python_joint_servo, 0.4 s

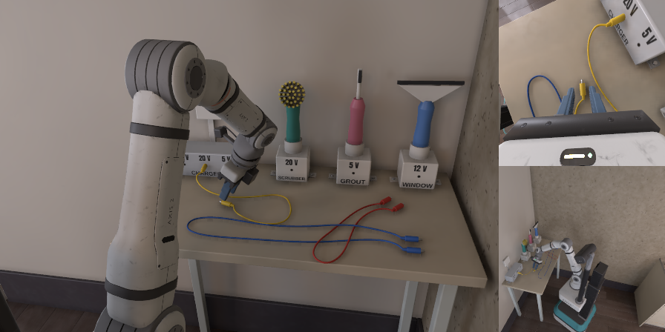R joints -9 20 112 36 50 -106, 521 178 48, -2 45 -89, 100 4 0, 28. Torso joints 332. Base. Camera -194 -415 648, 70 51 -49, 56 -83 -6
arm.servo_j([-0.163, 0.346, 1.957, 0.624, 0.880, -1.857])
arm.gripper.move(0.028)
torso.move(0.332)
base.move(0.000, 0.000, 0.000)

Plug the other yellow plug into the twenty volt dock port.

arm.servo_j([-0.163, 0.380, 1.969, 0.643, 0.851, -1.906])
